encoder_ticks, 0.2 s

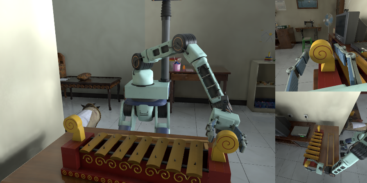R joints -44 67 3 80 59 -69 136, 698 370 891, 99 -14 -8, -12 -96 24, 82. Torso joints 301. Base. Camera 1343 208 1202, -96 -18 -23, -18 98 -1
1543,2807,2080,2958,2725,1266,3601,82,301,0,0,2048

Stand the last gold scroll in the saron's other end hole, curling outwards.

1522,2782,2092,3016,2736,1229,3620,82,301,0,0,2048
